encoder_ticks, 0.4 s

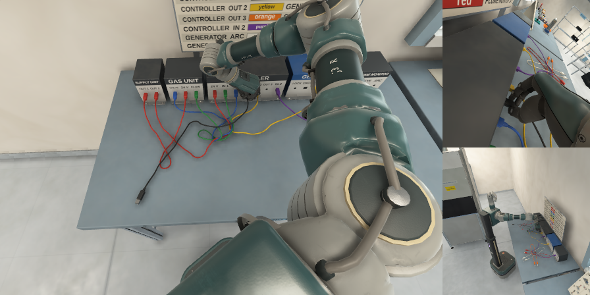R joints 90 53 -125 78 -105 92 -21, 485 -461 860, 1 -13 -99, -61 -79 10, 7, tips 15 34 125, 25 57 126, 6 55 126, -10 43 56, -22 42 51. Torso joints 736. Base. Head -37 60. Camera 106 -45 1440, 39 -30 -87, -61 -79 0
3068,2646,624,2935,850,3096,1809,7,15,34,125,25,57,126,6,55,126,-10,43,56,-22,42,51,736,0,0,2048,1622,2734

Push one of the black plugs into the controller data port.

3066,2640,625,2925,852,3095,1803,0,16,51,120,23,49,123,6,47,122,-10,42,56,-22,42,51,736,0,0,2048,1623,2733
